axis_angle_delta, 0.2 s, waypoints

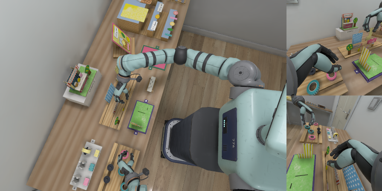R 543 -117 989, -32 31 -90, 67 74 2, 15, tips 12 26 104, 18 53 106, 3 53 105. L 477 144 965, -9 -64 -77, -99 15 0, 15, tips 12 -26 105, 18 -53 105, 4 -53 105. Base. Camera 415 85 1809, 4 -28 -96, -99 -15 0

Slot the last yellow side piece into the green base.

right position: 1.4 -3.2 -0.1; rotation: -0.08 0.11 -0.99 8.6; gripper: 1.5; thumb: 0.0 0.0 0.0; index: 0.0 0.0 0.0; middle: 0.0 0.0 0.0
left position: 0.0 0.0 0.0; rotation: 1.00 -0.02 0.09 0.1; gripper: 1.5; thumb: 0.0 0.0 0.0; index: 0.0 0.0 0.0; middle: 0.0 0.0 0.0
base: 0.0 0.0 0.0
